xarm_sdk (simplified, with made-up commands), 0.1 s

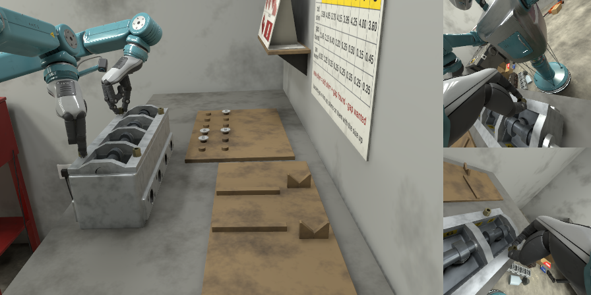R 495 -67 151, 0 0 -100, 21 -98 0, 2, tips 14 35 124, 17 58 125, 7 45 63. L 536 217 151, 0 0 -100, 75 67 0, 2, tips 16 -35 124, 17 -59 125, 7 -45 62. Base. Camera 702 -809 430, 9 92 -38, 99 -12 -4
right.set_servo_cartesian([495.4, -67.2, 151.0, 179.8, -0.1, 12.0])
right.set_gripper_position(15)
right.move_thumb(14.4, 34.9, 123.8)
right.move_index(16.7, 58.2, 124.9)
right.move_middle(6.7, 45.0, 63.1)
left.set_servo_cartesian([536.4, 217.3, 151.0, -180.0, 0.1, 131.8])
left.set_gripper_position(15)
left.move_thumb(16.2, -35.2, 124.0)
left.move_index(16.6, -58.7, 125.2)
left.move_middle(6.6, -45.0, 62.4)
base.move(0.0, 0.0, 0.0)

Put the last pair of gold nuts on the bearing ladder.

right.set_servo_cartesian([495.6, -67.0, 151.2, 179.9, -0.1, 12.1])
right.set_gripper_position(2)
right.move_thumb(17.9, 44.9, 120.8)
right.move_index(17.2, 50.2, 121.9)
right.move_middle(6.7, 45.2, 63.2)
left.set_servo_cartesian([536.4, 218.4, 151.0, -180.2, 0.0, 132.0])
left.set_gripper_position(2)
left.move_thumb(16.7, -44.8, 121.0)
left.move_index(17.6, -48.2, 121.7)
left.move_middle(6.6, -44.5, 63.1)
base.move(0.2, 0.1, 0.0)
